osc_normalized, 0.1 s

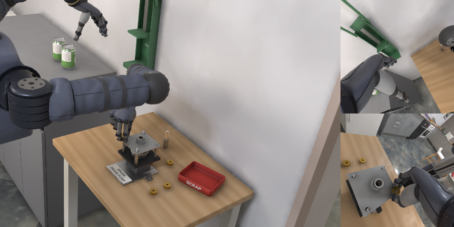R 460 -94 132, 1 1 -100, -85 -52 -1, 16, tips 16 30 124, 25 60 125, 7 63 125, -10 43 56, -22 42 51. L 478 180 403, 0 0 -100, -100 0 0, 96, tips 15 12 123, 21 -106 124, 4 -106 125, -13 -107 122, -28 -104 102. Camera -302 -1082 958, 61 62 -50, 76 -64 12

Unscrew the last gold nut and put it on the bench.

[0.000, 0.000, 0.000, -0.001, 0.001, 0.318, 0.97, 0.000, 0.000, 0.000, 0.000, 0.000, 0.000, 0.000, 0.000, 0.000, 0.000, 0.000, 0.000, 0.000, 0.000, 0.000, 0.000, 0.000, 0.000, 0.000, 0.000, 0.000, -1.00, 0.000, 0.000, 0.000, 0.000, 0.000, 0.000, 0.000, 0.000, 0.000, 0.000, 0.000, 0.000, 0.000, 0.000, 0.000]
